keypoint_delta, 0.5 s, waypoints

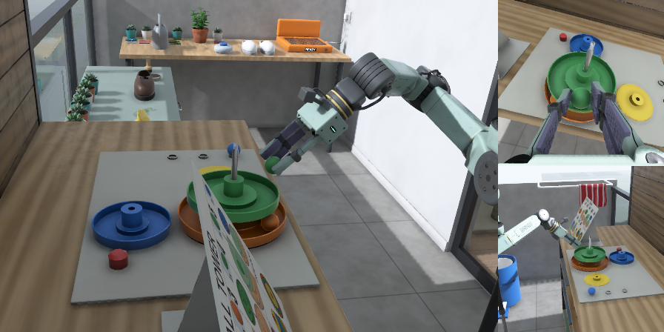R 79 402 903, -70 68 -19, -38 -13 92, 34. Base. Camera 543, 3 42 91, 100 -6 0

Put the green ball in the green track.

R499510498498499506503501492
